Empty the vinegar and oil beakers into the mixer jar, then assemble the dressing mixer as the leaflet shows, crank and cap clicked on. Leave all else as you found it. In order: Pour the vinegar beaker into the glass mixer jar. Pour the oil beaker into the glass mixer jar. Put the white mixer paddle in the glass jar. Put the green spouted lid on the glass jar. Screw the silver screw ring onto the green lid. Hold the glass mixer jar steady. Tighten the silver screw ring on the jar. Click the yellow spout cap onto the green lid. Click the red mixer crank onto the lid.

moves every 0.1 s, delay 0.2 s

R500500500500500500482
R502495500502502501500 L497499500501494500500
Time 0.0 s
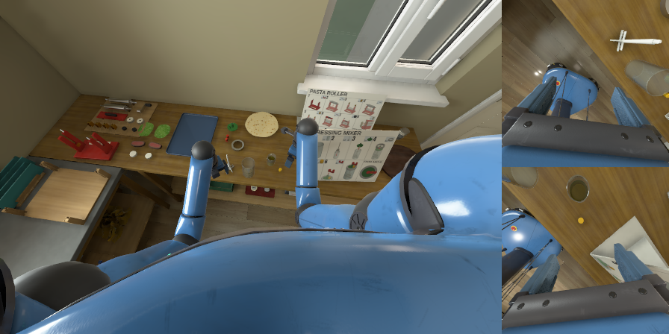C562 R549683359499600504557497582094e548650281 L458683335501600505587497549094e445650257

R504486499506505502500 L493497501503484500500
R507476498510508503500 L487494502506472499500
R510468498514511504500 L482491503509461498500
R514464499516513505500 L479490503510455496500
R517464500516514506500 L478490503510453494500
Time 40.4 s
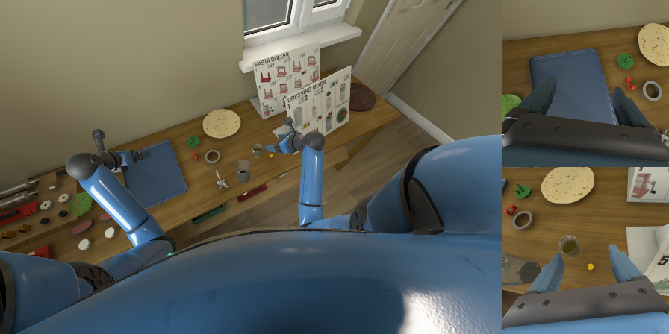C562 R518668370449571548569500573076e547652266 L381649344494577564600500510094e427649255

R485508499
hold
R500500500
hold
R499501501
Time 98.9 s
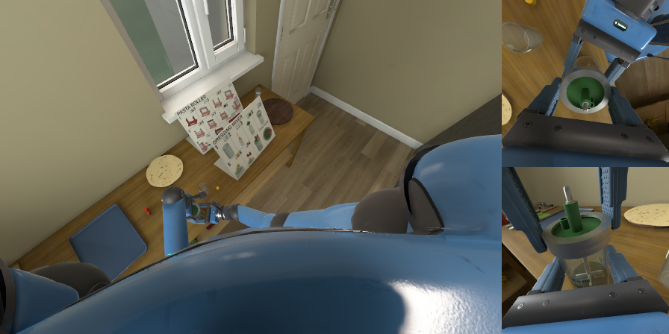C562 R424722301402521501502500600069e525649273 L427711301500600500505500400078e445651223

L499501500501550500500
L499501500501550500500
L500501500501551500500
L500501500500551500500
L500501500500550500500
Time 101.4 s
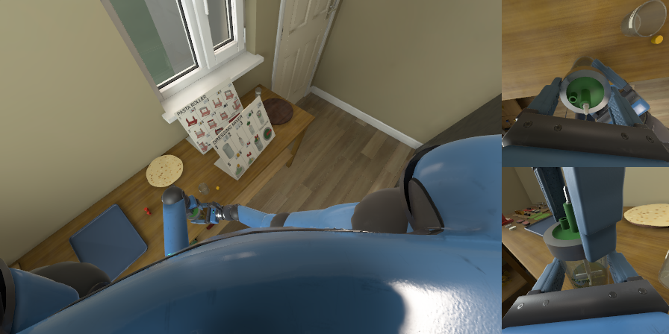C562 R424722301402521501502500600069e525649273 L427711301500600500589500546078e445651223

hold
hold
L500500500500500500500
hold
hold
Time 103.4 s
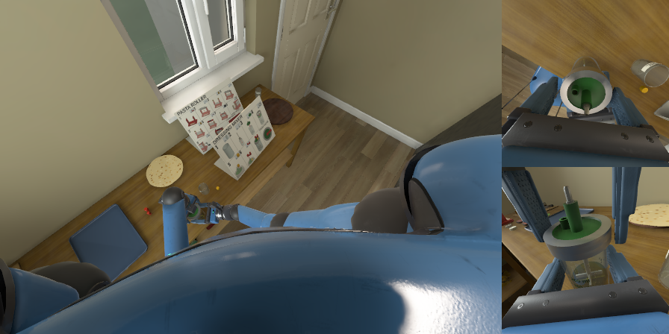C562 R424722301402521501502500600069e525649273 L427711300500600500515500599090e445651223

L500500500500448500500
L500500500500448500500
L500500500500448500500
L500500500500447500500
L500500500500448500500
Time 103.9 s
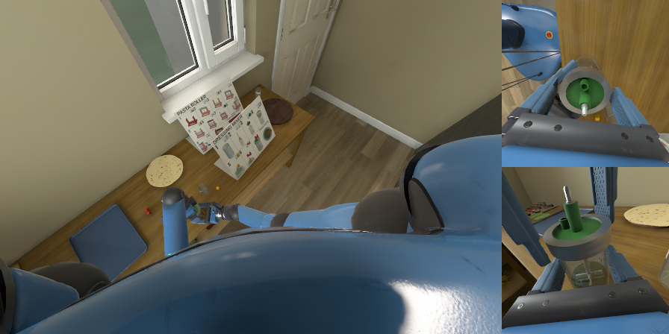C562 R424722301402521501502501600069e525649273 L427712300500600500425500566090e445651223

L500500500500448500500
L500500500500448500500
L500500500500447500500
L500499500500452500500
L500499500500472499500
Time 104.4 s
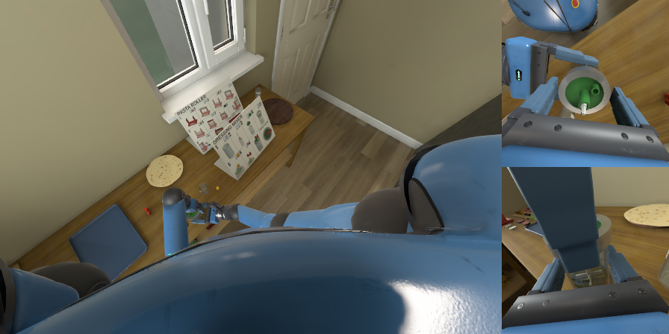C562 R424722301402521501502500600069e525649273 L427712300500600500404500472090e445651222

hold
L500500500500499500500
L500500500500500500474
hold
hold
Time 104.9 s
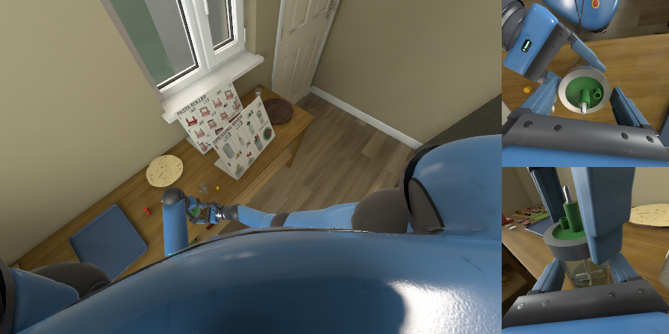C562 R424722301402521501502501600069e525649273 L427711300500600500414500449090e445651222

hold
hold
hold
hold
hold
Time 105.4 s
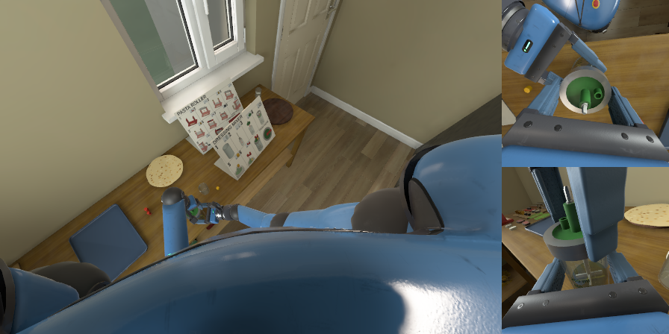C562 R424722300402521501501500600069e525649273 L427711300501600500414501449078e445651222

hold
L500500500500518501500
L500500500500536501500
R500500500500500500500 L499500500500542500500
L499500500500541500500
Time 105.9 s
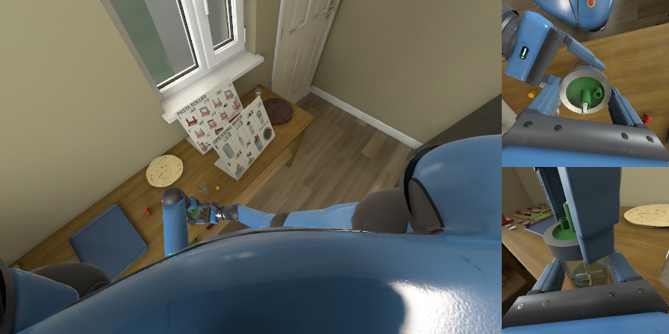C562 R424722300402521501502500600069e525649273 L427712300500600500404501474078e445651223

L499500500500541501500
L499500500500542501500
L499500500500542500500
L499500500500542500500
L500500500500542501500
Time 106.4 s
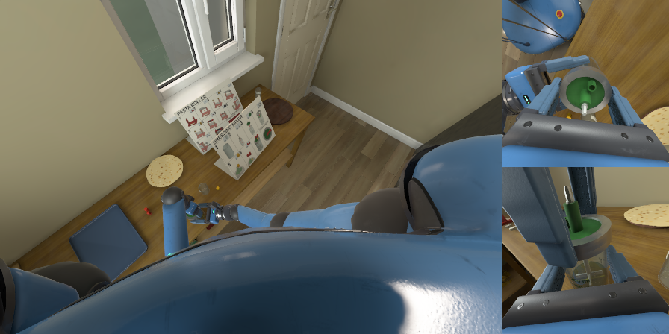C562 R424722301402521501502500600069e525648273 L427712300501600500414501550078e445651223

L500500500500542501500
L499500500500542500500
L499500500501542500500
L500500500501542500500
L500500500500542500500
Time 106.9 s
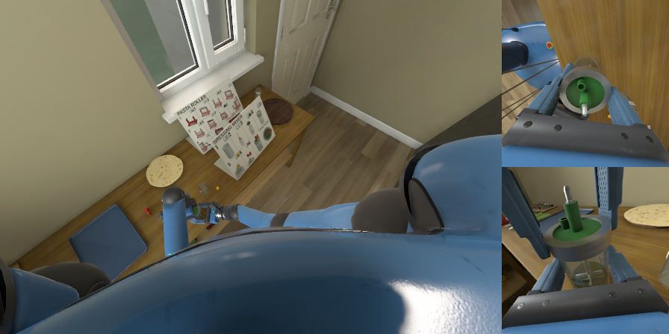C562 R424722301402521502502500600069e525648273 L427712300501600500476501597078e445651223

L499500500500542500500
L500500500501542500500
R500500500500500500500 L500500500500500500500
hold
hold
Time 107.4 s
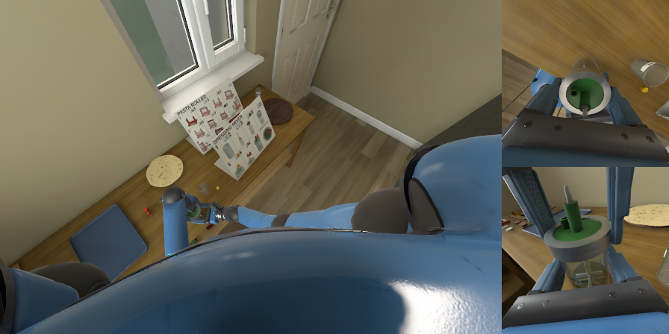C562 R424722300402521502502500600069e525649273 L427712301500600499530501595078e445651223

hold
hold
hold
hold
hold
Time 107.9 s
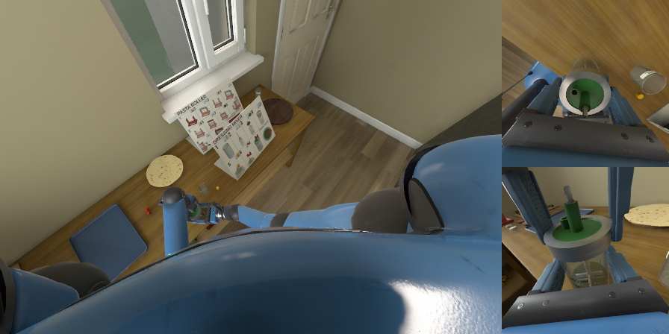C562 R424722301402521501502501600069e525649273 L426712301500600499523501597078e445651224

hold
hold
hold
hold
hold
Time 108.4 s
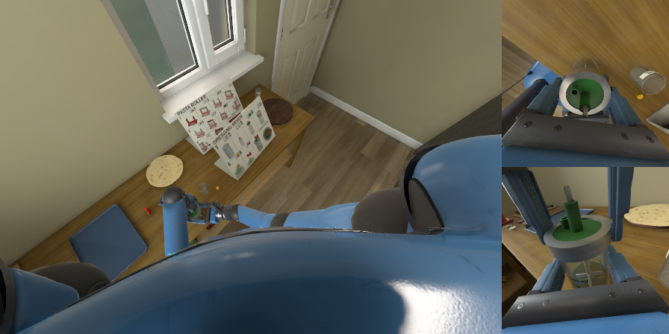C562 R424722301402521502502500600069e525649273 L426712301500600499523501597078e445651223

L500500500500500500500
hold
hold
hold
R499500501500500500525 L500500500500500500516
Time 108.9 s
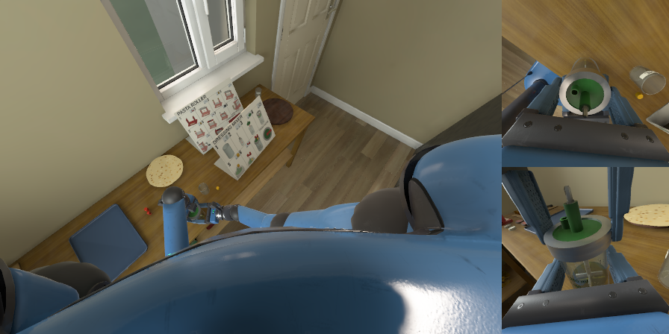C562 R424722301402521502502500600069e525649273 L426712301500600500523500597078e445651223

hold
hold
hold
hold
hold
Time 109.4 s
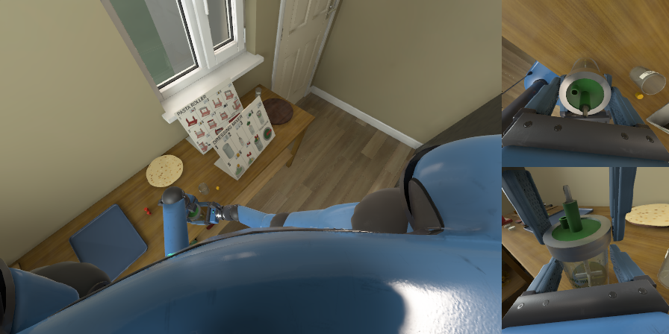C562 R424723301402521502502500600094e525648273 L426712301500600499523501597094e445651223

R501499499 L500498500
R508497499 L501491500500499500500
R518496499 L501481500
R530493500 L502468501500499500500
R540490500500501499500 L503458504500499500460
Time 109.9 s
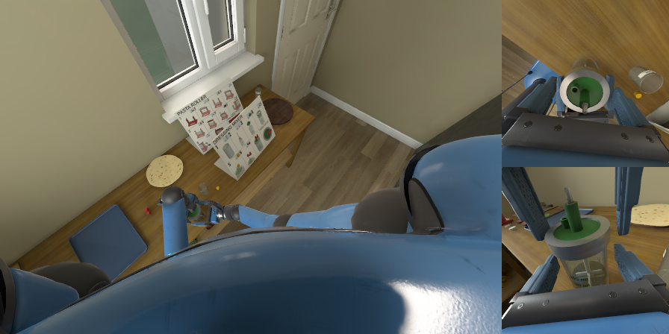C562 R428722300402521502502500600094e531650270 L427708301500600500522500597094e446651223

R540485499500502496500 L508462515502498500460
R534480499499503493500 L513472526503496500460
R530477501499504491500 L516480532504495500500
R529474502499505489500 L518485537504495500460
R528471501498506487500 L519492538503495499468
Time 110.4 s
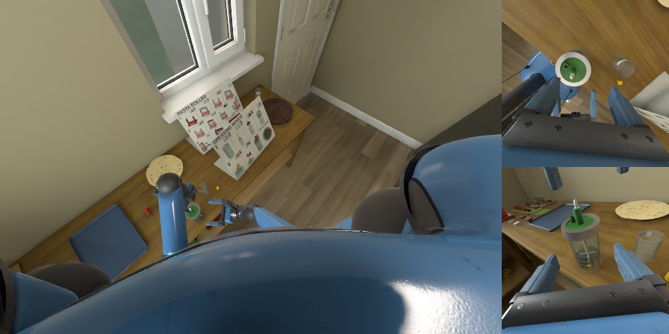C562 R447713301405531506506501600094e554652253 L432690311499600504517496598068e443652232

R530470501498507486500 L519505537502495499500
R531469501499506486500 L518519533501495499500
R531469501498506486500 L515531527499495499500
R530471501498506486500 L512539522498495499500
R523478501499505489500 L509544518498496500500
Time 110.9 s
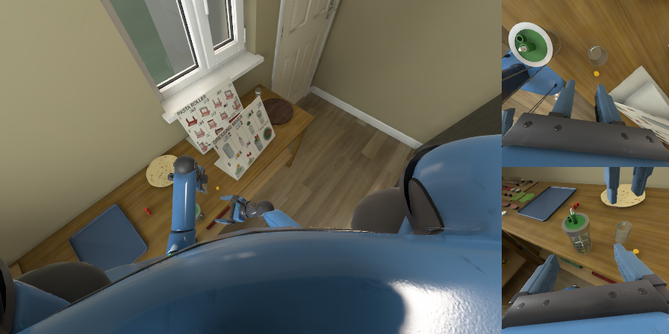C562 R464696301418555515518501598094e569647238 L441696329500600506507494600036e442652247

R514486501499504493500 L508546516498496500500
R506494500 L508545516498496499500
L508542515498496499500
L506533511
L504521506500499500500
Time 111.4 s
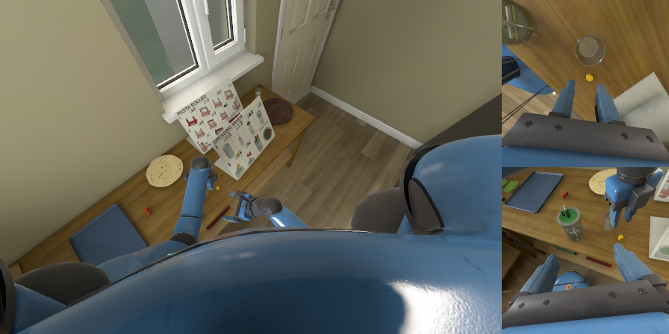C562 R472689301426564518524500597094e573645235 L447720339500600500499500600036e443649260

L501510502500499500500
hold
hold
R500500500
hold
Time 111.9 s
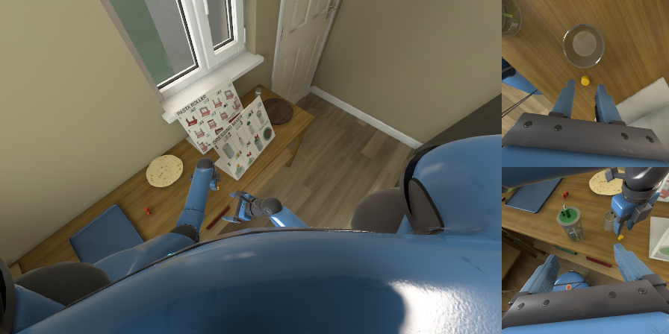C562 R472689301426564518524500597094e573645235 L448726341500600500498500600036e444648263

hold
hold
hold
hold
hold
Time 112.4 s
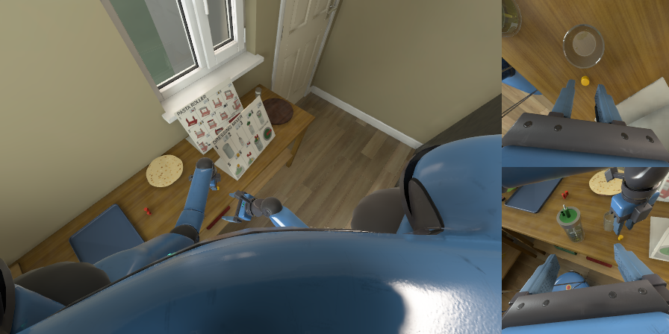C562 R472689301426564518524500597094e573645235 L447726340500600500498500600036e443648263

hold
hold
hold
hold
hold
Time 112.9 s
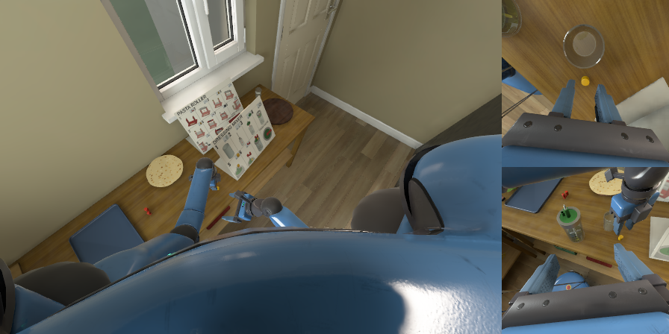C562 R472689301426564518524500597094e573645235 L447726340500600500498500600036e444648263

hold
hold
hold
hold
hold
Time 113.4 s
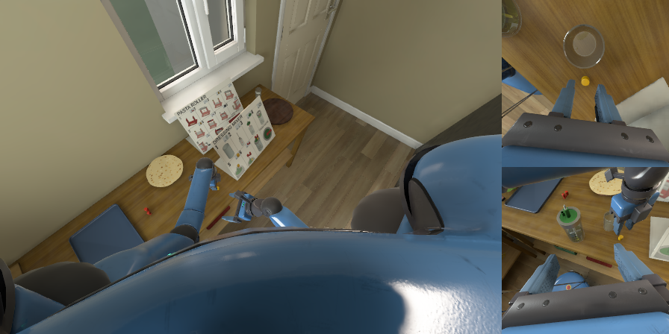C562 R472689301426564518524500597094e573645235 L447726340500600500498500600036e444648263

hold
hold
hold
L501516501
L502531501500501500500
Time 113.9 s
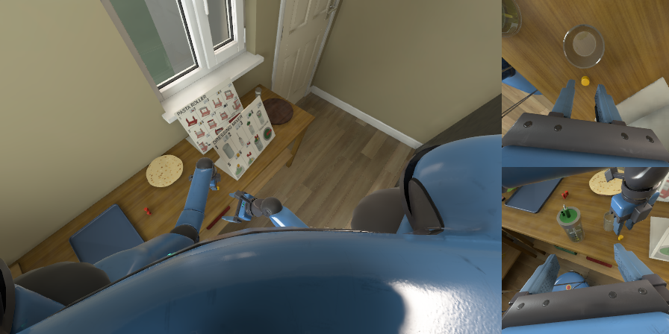C562 R472689301426564518524500597094e573645235 L447726340500600500498500600036e444648263

L501529501
L500520500
L500510500
hold
hold
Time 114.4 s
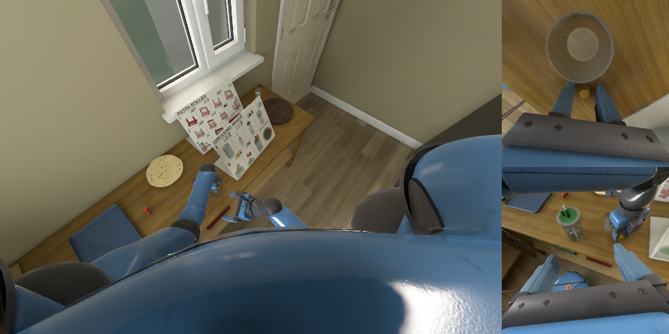C562 R472690301426564518524500597094e573645234 L448739341500600500499500600036e444646268

L500500500500500500464
L500500500
hold
hold
hold
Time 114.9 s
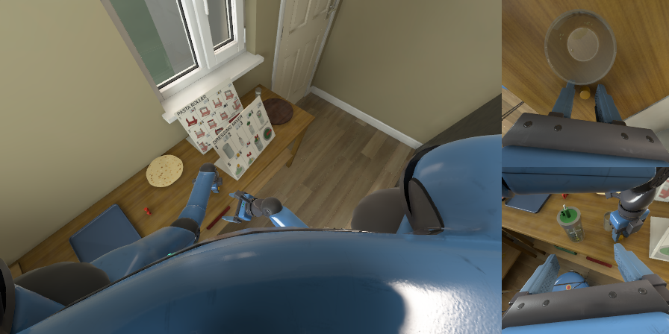C562 R472689301426564518524500597094e573645235 L448738341500600500499500600023e444646268

hold
L500498500
L500488500
L499476499501499500500
L498463497502495500500
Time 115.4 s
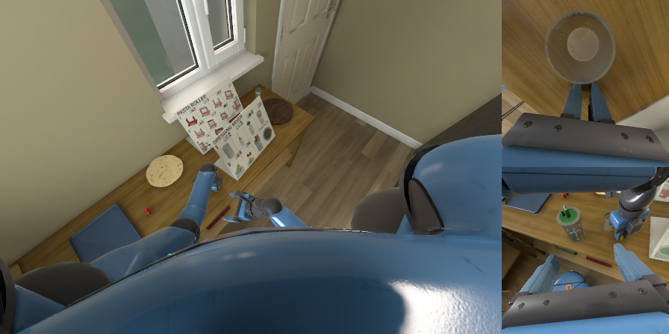C562 R472689301426564518524500597094e573645235 L448736341500600500499500600016e444647267

L497452495503492500500
L496447493503490499500
L495447492503489499500
L493449488503487499500
L490453483503485499500
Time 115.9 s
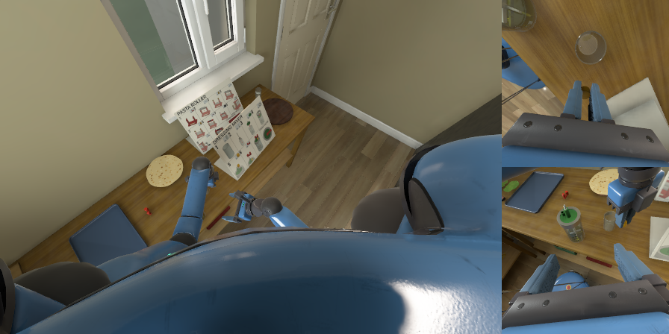C562 R472689301425564518524500597094e573645235 L446711338501600506484494599016e443650255

L486463476503483499500
L483475469501482499500
L480487463500481499500
L479495460499481499500
L478500460498481499500
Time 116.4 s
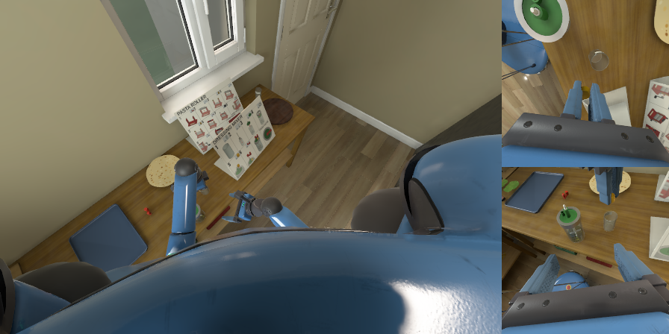C562 R472689301425564518524500597094e573645235 L438694324500599511454490588016e442652239

L478502460497482499500
L479502460495482499500
L481502462494483499500
L485502470494486500500
L489502479495490500500
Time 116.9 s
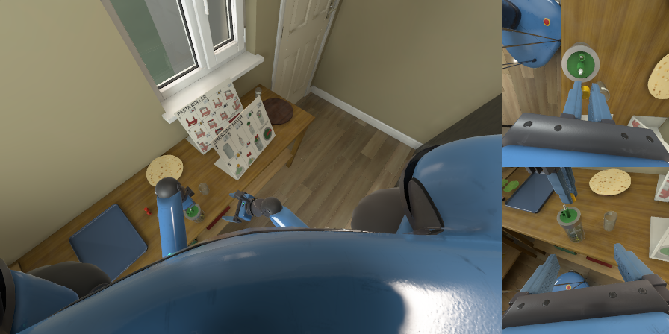C562 R472689301426564518524500597094e573645235 L427694302500600504426497568016e445651223

L494501489
hold
hold
hold
hold
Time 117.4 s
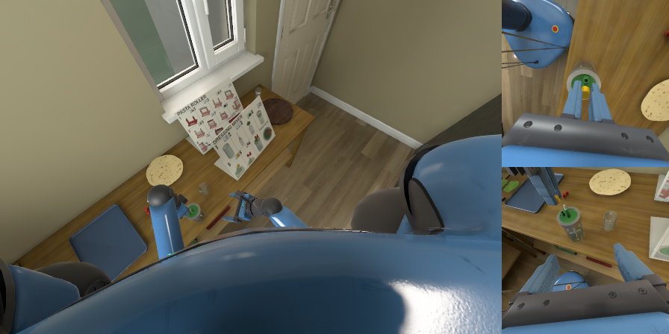C562 R472689301426564518524500597094e573645235 L424695296500600500421500561016e447651221

L500506499504499505500
L499511499508499510500
L500514498510500513500
L501515498511501513500
L501513499509501511500
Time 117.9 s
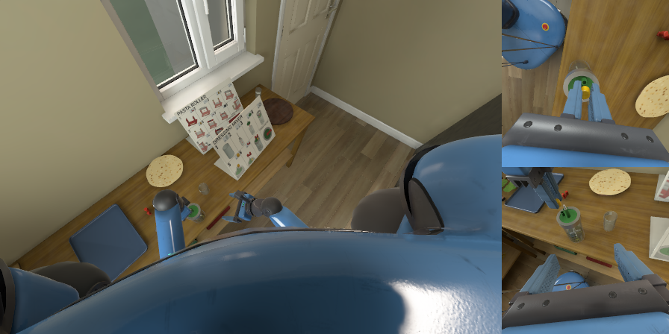C562 R472690301426564518524500597094e573645235 L424699296487599509421484559016e447649212

L501511500506500508500
L500508500
L500505500501500501500
L500503501
L499501501
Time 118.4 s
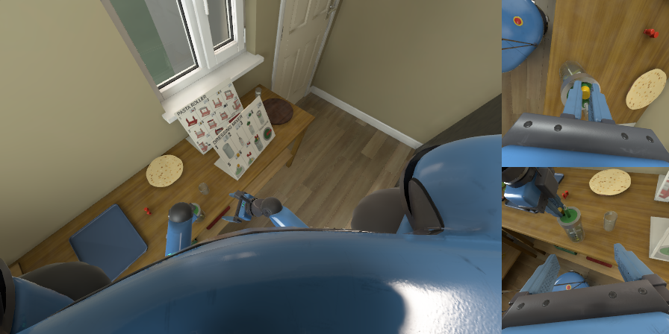C562 R472689301426564518524500597094e573645235 L424704295475595519424469558016e445647205

L498500501
L498500501
L498500502
L498501502499500499500
L498501501496500494500
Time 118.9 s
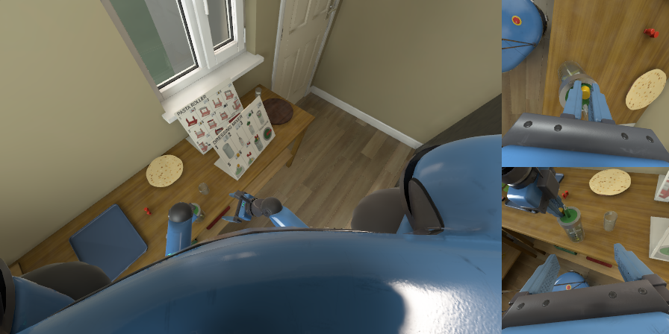C562 R472689301426564518524500597094e573645235 L423705296475595519424469558016e445647205

L499501501492500490500
L500502501491500488500
L500502500491500488500
L501501500492500490500
L502502499494500492500
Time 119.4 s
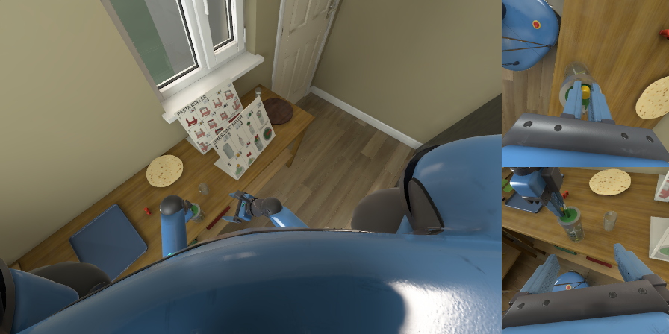C562 R472689301426564518524500597094e573645235 L423706296492600506421490560016e448650215

L501504499497500495500
L500505499
L501507500
L502508500
L502508500499500500500
